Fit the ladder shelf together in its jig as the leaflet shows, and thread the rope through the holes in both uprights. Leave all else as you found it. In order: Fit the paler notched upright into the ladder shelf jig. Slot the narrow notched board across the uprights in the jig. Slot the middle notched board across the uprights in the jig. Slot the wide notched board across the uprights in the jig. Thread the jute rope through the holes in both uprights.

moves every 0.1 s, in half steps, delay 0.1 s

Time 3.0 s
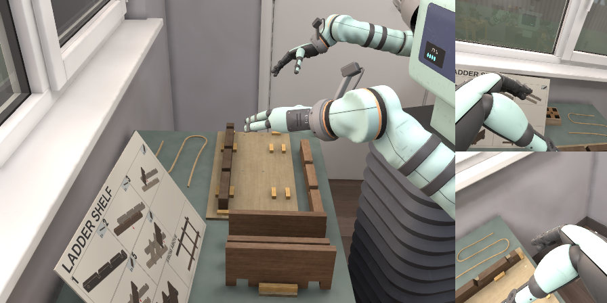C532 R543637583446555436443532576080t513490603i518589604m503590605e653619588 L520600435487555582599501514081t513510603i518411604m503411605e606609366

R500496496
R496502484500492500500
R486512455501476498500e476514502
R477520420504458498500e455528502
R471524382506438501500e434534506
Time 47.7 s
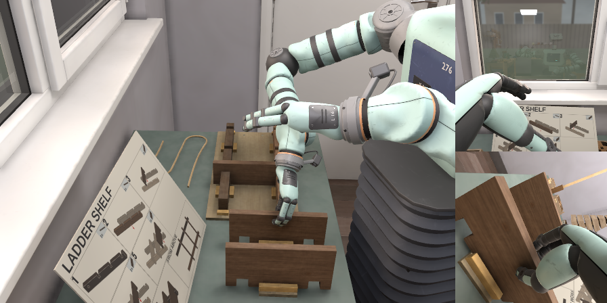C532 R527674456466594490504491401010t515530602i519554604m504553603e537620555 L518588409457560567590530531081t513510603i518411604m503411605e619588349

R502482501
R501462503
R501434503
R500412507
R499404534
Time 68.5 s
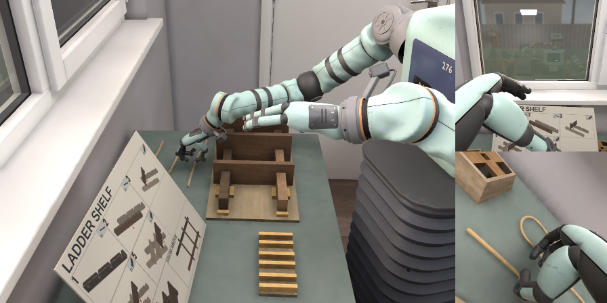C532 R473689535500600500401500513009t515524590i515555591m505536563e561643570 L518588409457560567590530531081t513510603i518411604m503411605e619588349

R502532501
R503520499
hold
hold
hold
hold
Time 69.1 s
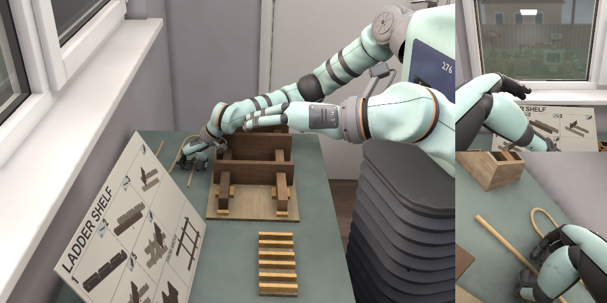C532 R473695535500600500401500513009t515524590i515555591m505536563e562645568 L518588409457560567590530531081t513510603i518411604m503411605e619588349

hold
R502500504
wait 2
Rt500501500i500499501
Rt500505500i500496501
hold
Ri501495500
Ri501495500
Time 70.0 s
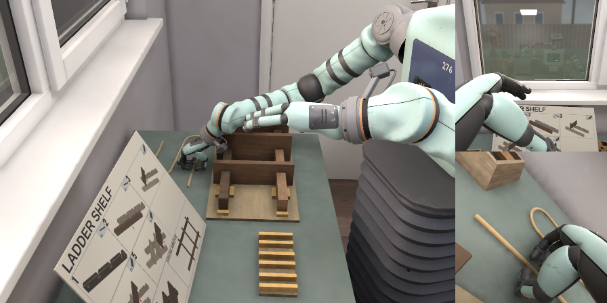C532 R473695535500600500401500513004t515527590i515552591m505536562e562645568 L518588409457560567590530531081t513510603i518411604m503411605e619588349

hold
Rt500501500i500496501
Rt500502500i500496501
Rt500503500i500496500
Rt500504500i501496500
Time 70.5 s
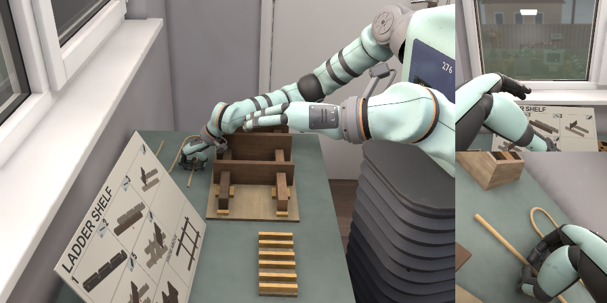C532 R473695535500600500401500513000t515529590i516546591m505536562e562645568 L518588409457560567590530531081t513510603i518411604m503411605e619588349

R502500501t500504500i501495500
Rt500505500
Rt500502499i500498499
Rt500506496i500494496m500500498
Rt500509495i501491495m500500497
R502496501t501510495i502491495
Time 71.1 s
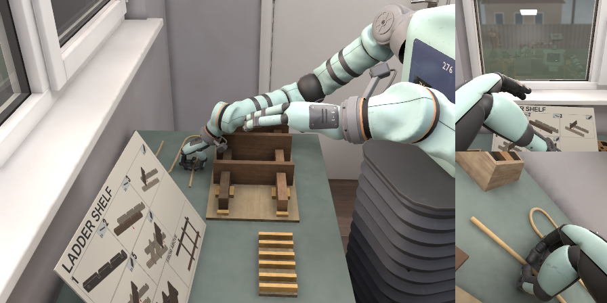C532 R473695535500600500401500513000t515531591i516545592m505536562e562645568 L518588409457560567590530531081t513510603i518411604m503411605e619588349

R502488501m500500497
R502474501m500500497
R501462498499498502500
R498462487498484503500m500500497
R492470474498468508500
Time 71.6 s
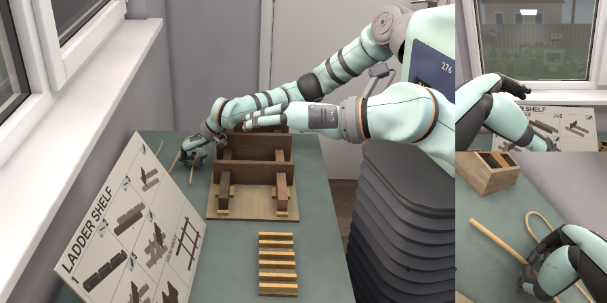C532 R473690535499600500401499511000t515531591i516545592m505536557e561643570 L518588409457560567590530531081t513510603i518411604m503411605e619588349

R486480464499456511500m500500497
R484484459496450511500
R486486455496448511500m500500498
R492488454496448511500m500501498
R497488450495448513500
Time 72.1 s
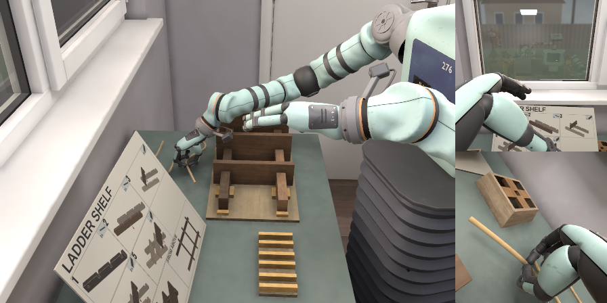C532 R469686525492600496404491473000t515531591i516545592m505536554e558639572 L518588409457560567590530531081t513510603i518411604m503411605e619588349

R501490445495446513500
R505490443495446513500
R509490443496448511500
R512492447496454511500
R512492451497458510500
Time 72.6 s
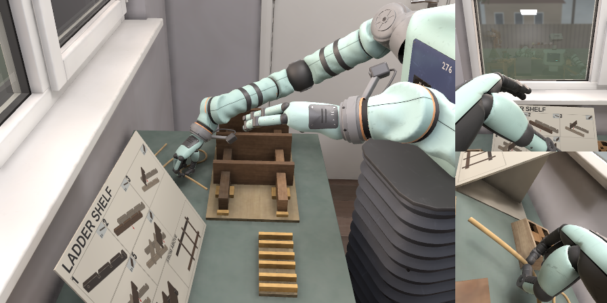C532 R469684510484598486430479431000t515531591i516545592m505537553e553635570 L518588409457560567590530531081t513510603i518411604m503411605e619588349

R510494462498468508500
R507494476497480505500
R504496489499488502500
R502496497
hold
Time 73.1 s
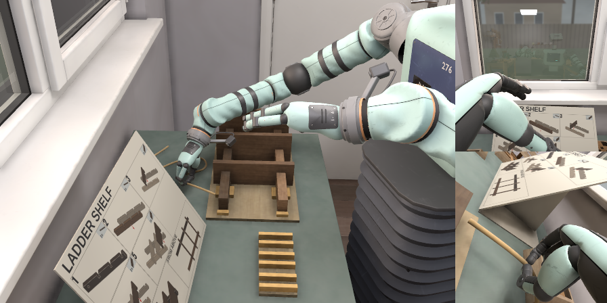C532 R470683501483596480452474416000t515531591i516545592m505537553e550635565 L518588409457560567590530531081t513510603i518411604m503411605e619588349

hold
R505496499500500504500
R507498495502498508500
R511498493504498509500
R515498490503496506500
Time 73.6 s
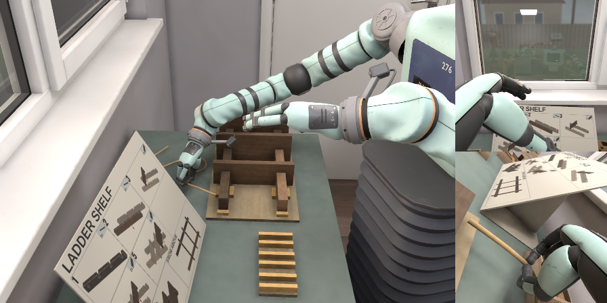C532 R471683499479596481454473415000t515531591i516545592m505537553e551636565 L518588409457560567590530531081t513510603i518411604m503411605e619588349

R517498491502494504500
R518500492502492501500
R517500491502486501500
R514500487502482501500
R518500485503482499500
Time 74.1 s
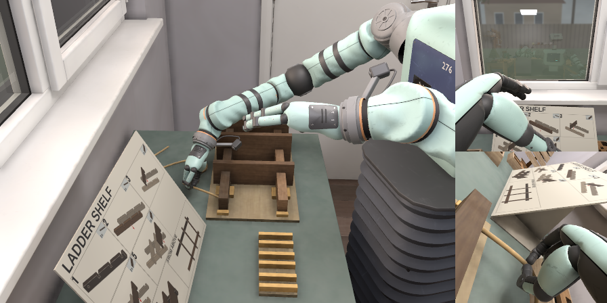C532 R475683497478596482461474412000t515531591i516545592m505537553e552636566 L518588409457560567590530531081t513510603i518411604m503411605e619588349

R522502485505482496500
R526502487509482492500
R529502489511484488500
R534504489511486488500
R534504489511486488500
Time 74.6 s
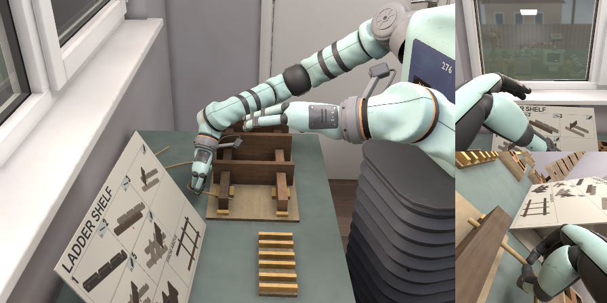C532 R481685493486598485475482405000t515531591i516545592m505537553e550635563 L518588409457560567590530531081t513510603i518411604m503411605e619588349

R533504491514486487500
R529502489511486488500
R524502491508488491500
R519500495507492492500
R510498499
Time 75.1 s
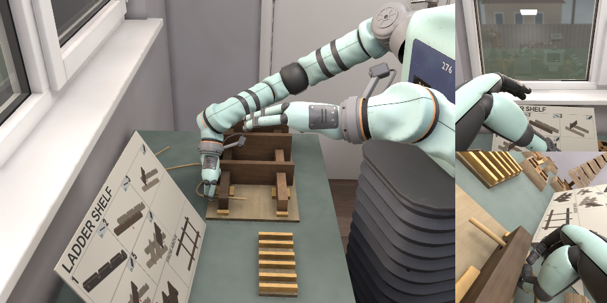C532 R489687490498600494486494401000t515531591i516545592m505537553e547633561 L518588409457560567590530531081t513510603i518411604m503411605e619588349

hold
hold
hold
R502496501t500508495i501493495m500500501
R502492501t500501498i500501498m500499504
R502478501t499494500i499509499m500499505
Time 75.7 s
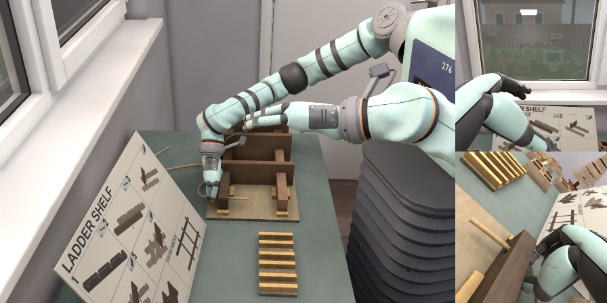C532 R490687490500600496487496401000t515531591i516545592m505537553e546632560 L518588409457560567590530531081t513510603i518411604m503411605e619588349

R506466501502498501500t499491500i499511500m500499505
R529460498502496501500t500491500i499511500m500500504
R552464493503492499500t500495500i499506500m500500505
R563490490505490499500
R561514491505492499500
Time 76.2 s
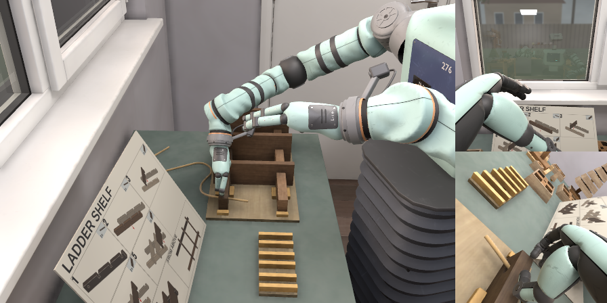C532 R497679489499600498491498400012t514522591i514557591m505536561e547630565 L518588409457560567590530531081t513510603i518411604m503411605e619588349

R539528492503494499500i500499500
R514530499
R502518501
hold
hold
